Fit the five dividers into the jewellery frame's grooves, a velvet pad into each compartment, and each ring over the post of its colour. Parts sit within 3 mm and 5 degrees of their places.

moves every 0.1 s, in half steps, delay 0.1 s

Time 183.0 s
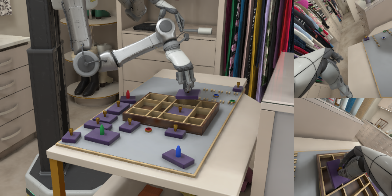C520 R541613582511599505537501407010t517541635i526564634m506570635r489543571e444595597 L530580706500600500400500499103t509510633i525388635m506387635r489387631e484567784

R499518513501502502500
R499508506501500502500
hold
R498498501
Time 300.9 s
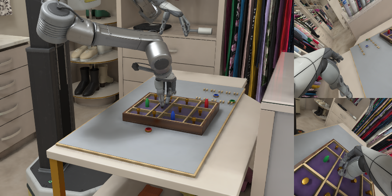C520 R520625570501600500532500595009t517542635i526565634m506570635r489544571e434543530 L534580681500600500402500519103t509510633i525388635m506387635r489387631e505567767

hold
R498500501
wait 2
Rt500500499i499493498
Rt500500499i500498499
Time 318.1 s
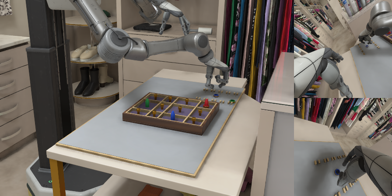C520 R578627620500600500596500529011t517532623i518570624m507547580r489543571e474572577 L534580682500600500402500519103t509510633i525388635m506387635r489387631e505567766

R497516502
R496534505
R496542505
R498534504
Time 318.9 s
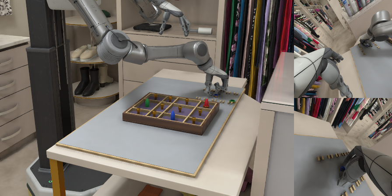C520 R578635621500600500596501529011t517532623i518570624m507547580r489543571e473574580 L534580682500600500402500519103t509510633i525388635m506387635r489387631e505567766

Rt500502500i500497500
Rt501506500i501494500
hold
Rt501506500i501494500
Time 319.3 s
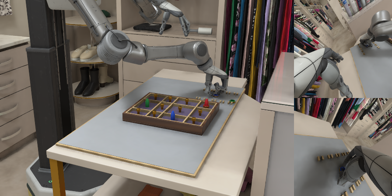C520 R577635621500600500596500529006t517535623i518567624m507547580r489543571e473574580 L534580682500600500402500519103t509510633i525388635m506387635r489387631e505567766

Rt500502499i500497498
Rt501505498i501494497m500500499r500500499
Rt501508496i502491495m500500496r500500497
Rt501510497
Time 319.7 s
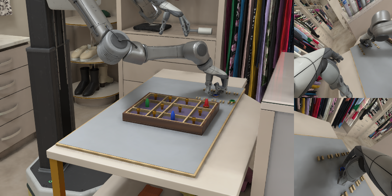C520 R577635621500600500596500529006t517535623i518567624m507547579r489543571e473574580 L534580682500600500402500519103t509510633i525388635m506387635r489387631e505567766

Rt501510497m500500497r500500497
Rt501510497m500500497r500500497
Rt501510497i501490496m500500497r500500497
hold
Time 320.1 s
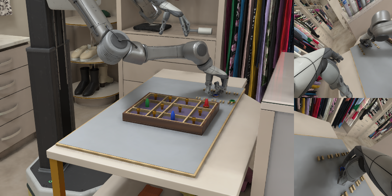C520 R577635621500600500596500529006t517535623i519567624m507547574r489543567e473574580 L534580682500600500402500519103t509510633i525388635m506387635r489387631e505567766

Rm500500497r500501497
R497494500
R498474497m500500497r500501497
R494450492
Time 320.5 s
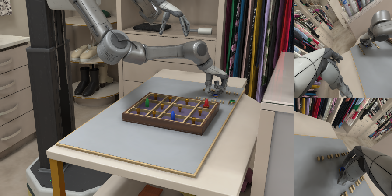C520 R577635621499600500596501529006t517535623i519567625m507547571r489544563e473574580 L534580682500600500402500519103t509510633i525388635m506387635r489387631e505567766

R481434474t501510496m500501498r500501498e490482455
R464430452500502500500e475480437
R447438425500506500500e454482425
R434452407500508500500m500501499r500501499e436484420 L497498500
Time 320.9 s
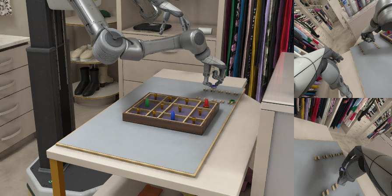C520 R573621614500600500596500528006t517535623i519567625m507548569r489545561e470571571 L534580682500600500402500519103t509510633i525388635m506387635r489387631e505567767

R426468396501510502500
R422480391501510502500
R421490389501512502500
R421496389501512502500
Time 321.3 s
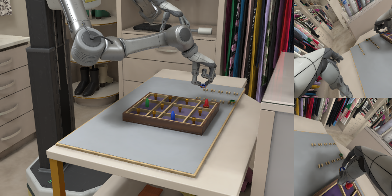C520 R558615592501600500598499521006t517535623i519567625m507549568r489546560e454568555 L534580682500600500402500519103t509510633i525388635m506387635r489387631e505567767

R421500389500512503500
R423500388498512501500
R422502391498512501500
R425504394500510500500
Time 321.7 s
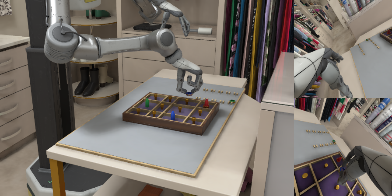C520 R542615569500600500599500512006t517535623i519567625m507549568r489546560e434562543 L534580681500600500402500519103t509510633i525388635m506387635r489387631e505567767

R432508404501508502500
R443510420500506500500
R463514448498504501500
R478516472
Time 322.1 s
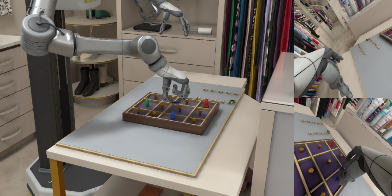C520 R528618550500600500600500507006t517535623i519567625m507549568r489546560e418554535 L534580681500600500402500519103t509510633i525388635m506387635r489387631e505567767

R490512490
R495506496
hold
hold
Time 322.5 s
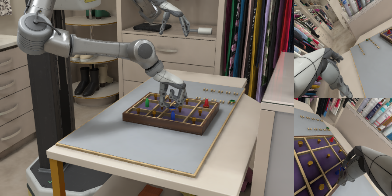C520 R527620547500600500600500507006t517535623i519567625m507549568r489546560e416553535 L534580681500600500402500519103t509510633i525388635m506387635r489387631e505567767

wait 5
R501496504
hold
hold
hold
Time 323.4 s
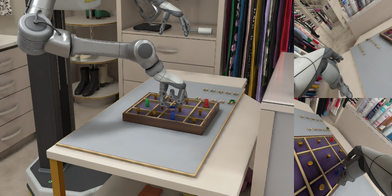C520 R527620547499600500600501506006t517535623i519567625m507549568r489546560e416553535 L534580681500600500402500519103t509510633i525388635m506387635r489387631e505567767

R501500504
R503504505
R502510503
R501514502
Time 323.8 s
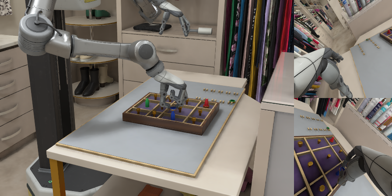C520 R527621548499600500600501506006t517535623i519567625m507549568r489546560e416554535 L534580681500600500402500519103t509510633i525388635m506387635r489387631e505567767

R500518503
R497520502
R497522502
R497520502
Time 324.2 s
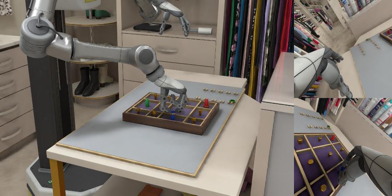C520 R527625548499600500600501506006t517535623i519567625m507549568r489546560e417556536 L534580681500600500402500519103t509510633i525388635m506387635r489387631e505567767

R498516501
R498514501
R500508503
R500504503
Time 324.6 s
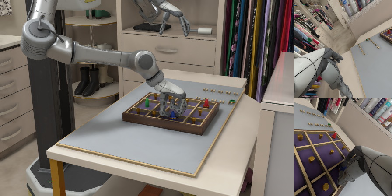C520 R527629548499600500600501507006t517535623i519567625m507549568r489546560e417558538 L534580681500600500402500519103t509510633i525388635m506387635r489387631e505567767

hold
hold
hold
Rt501505499i501495498
Rt500501500i500499500
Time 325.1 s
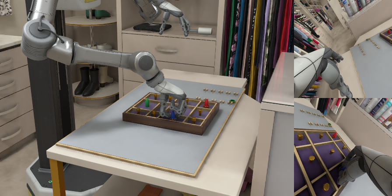C520 R527630548499600500600501506006t517535623i519567625m507549568r489546560e417559538 L534580681500600500402500519103t509510633i525388635m506387635r489387631e505567767

Rt500499500i500501500
hold
Rt500498500i500502500
Rt500497500i500503500m500499502r500499502
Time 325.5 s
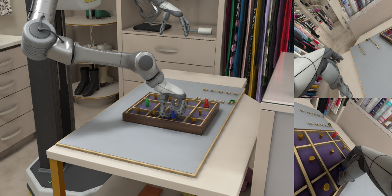C520 R527630548499600500600501506007t517535623i519567625m507549568r489546560e417559538 L534580681500600500402500519103t509510633i525388635m506387635r489387631e505567767

Ri499503499m500499506r500499506
Rt500498499r500497507
Rm500500507r500498507
Rm500500506r500499505
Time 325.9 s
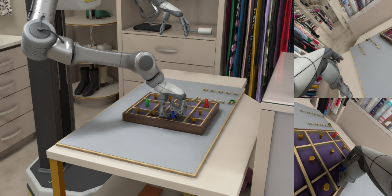C520 R527630548499600500600501506011t517532623i518570624m507548573r489545565e417559538 L534580681500600500402500519103t509510633i525388635m506387635r489387631e505567767

Ri500499500m500499505
Rr500500502
Rm500500502
hold
R498486501
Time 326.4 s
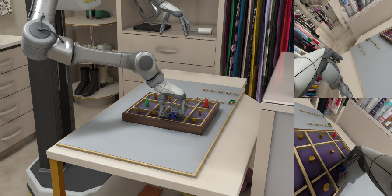C520 R527630548499600500600501506011t517531622i518570624m507547579r489543571e417559538 L534580681500600500402500519103t509510633i525388635m506387635r489387631e505567767

R498466501
R501452504500502500500
R507452510
R526460526500502500500
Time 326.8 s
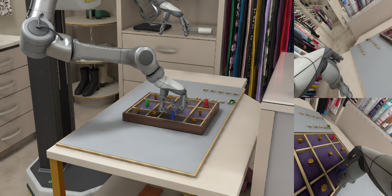C520 R528624548500600500600500506011t517531622i518570624m507547580r489543571e417556537 L534580681500600500402500519103t509510633i525388635m506387635r489387631e505567767

R551470547500506500500
R572480567500510500500
R584486577500512500500
R590490581499514498500
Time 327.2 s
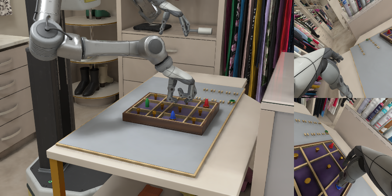C520 R537618556499600500600501502011t517531622i518570624m507547580r489543571e426560540 L534580681500600500402500519103t509510633i525388635m506387635r489387631e505567767

R591492583499514498500
R590494586499516498500
R590496586499516498500e604526574
R591498583499516498500
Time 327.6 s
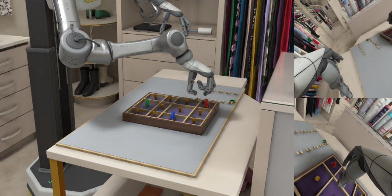C520 R556617573499600500600501491011t517531622i518570624m507547580r489543571e446570553 L534580681500600500402500519103t509510633i525388635m506387635r489387631e505567766

R591502583499516498500
R591506583499516498500
R590510581499514498500
R579518574499512498500
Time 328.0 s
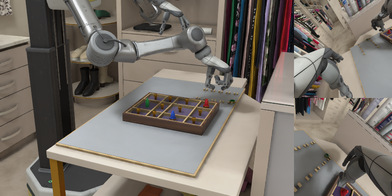C520 R576618590500600500598500480011t517531622i518570624m507547580r489543571e466572570 L534580682500600500402500519103t509510633i525388635m506387635r489387631e505567767

R567528563499508498500
R545532542499506498500
R522530521
R506524505
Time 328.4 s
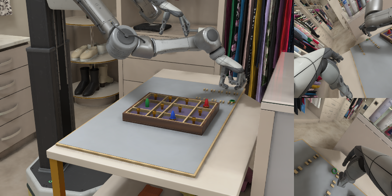C520 R591623603499600500596501473011t517531622i518570624m507547580r489543571e481570586 L534580682500600500402500519103t509510633i525388635m506387635r489387631e505567767

R500514500
R499506498502500499500
R497502500
hold
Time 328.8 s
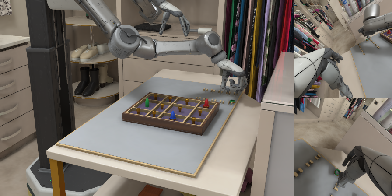C520 R592627604500600500596500473011t517531622i518570624m507547580r489543571e482571589 L534580682500600500402500519103t509510633i525388635m506387635r489387631e505567767

hold
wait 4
R498498497
hold
hold
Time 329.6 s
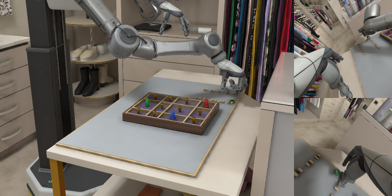C520 R592627604500600500596500473011t517531622i518570624m507547580r489543571e482571588 L534580682500600500402500519103t509510633i525388635m506387635r489387631e505567767

R497498500
hold
R498500501
R498516504
R499532506
R499538506
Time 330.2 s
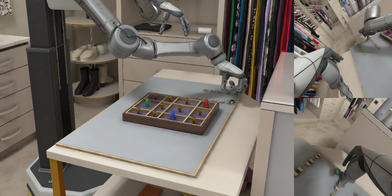C520 R592629604500600500596500473011t517531622i518570624m507547580r489543571e482571589 L534580682500600500402500519103t509510633i525388635m506387635r489387631e505567767

R500532503
R497520500
hold
hold
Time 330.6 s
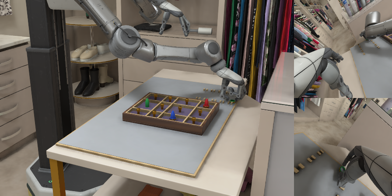C520 R592635605500600500596500473011t517531622i518570624m507547580r489543571e482572592 L534580682500600500402500519103t509510633i525388635m506387635r489387631e505567767

hold
Rt500503500i500496500
Rt501504500i501495500
Rt501504500i501494500
Rt501504500i501494499
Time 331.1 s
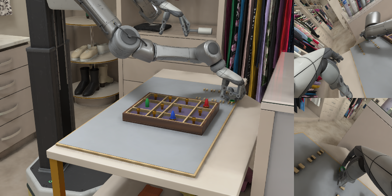C520 R592635605500600500596500473008t517533622i518567624m507547580r489543571e482572592 L534580682500600500402500519103t509510633i525388635m506387635r489387631e505567767

Rt500501500i500498499
Rt500504499i500496498m500500499r500500499
Rt501507497i501493496m500500496r500500497
Rt501508497i502492496
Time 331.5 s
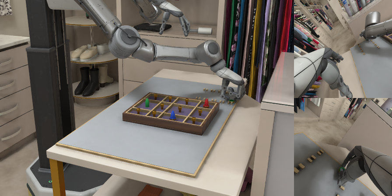C520 R592635605500600500596500473006t517534622i518566624m507547580r489543571e482572592 L534580682500600500402500519103t509510633i525388635m506387635r489387631e505567767

Rt501509497i502491496m500500496r500500497
Rt501509498m500500497r500500497
Rt501509498m500500497r500500497
Rt501509498m500500497r500500497
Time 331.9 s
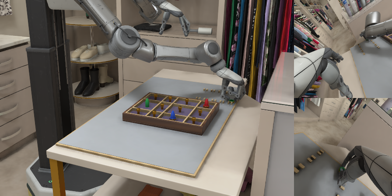C520 R592635605500600500596500473006t517534622i519566624m507547575r489543567e482572592 L534580682500600500402500519103t509510633i525388635m506387635r489387631e505567767

hold
R497486500t501509497m500500497r500501497e504494492
R494466499e503494483
R484446494t501509497m500500497r500501498e490498473
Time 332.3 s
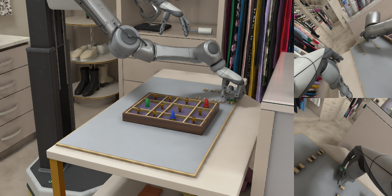C520 R592635605500600500596500473006t517534623i519566624m507547572r489544564e482572591 L534580682500600500402500519103t509510633i525388635m506387635r489387631e505567767

R464434491e475506461
R438434482t501509497m500501498r500501498e456512448
R415444474500502500500e437520442
R396458468
